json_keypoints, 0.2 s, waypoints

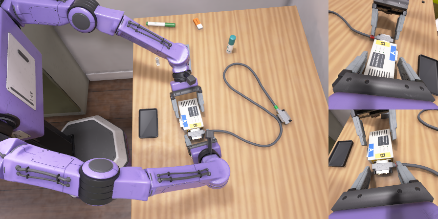R 626 -246 32, -2 76 -64, 100 3 1, 72. L 621 -144 43, 1 -77 -64, -100 -2 0, 86. Camera 507 -505 940, 2 40 -92, 97 -21 -7
{"right": {"points": [627.8, -337.3, 108.9, 579.7, -246.9, 31.4, 671.4, -244.2, 31.9]}, "left": {"points": [619.1, -52.6, 119.7, 567.4, -145.3, 42.5, 673.8, -143.6, 42.5]}}

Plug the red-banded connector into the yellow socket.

{"right": {"points": [628.6, -337.1, 112.4, 580.1, -246.5, 35.3, 671.8, -243.7, 35.4]}, "left": {"points": [619.6, -49.0, 123.1, 568.1, -141.7, 45.8, 674.4, -139.8, 45.8]}}
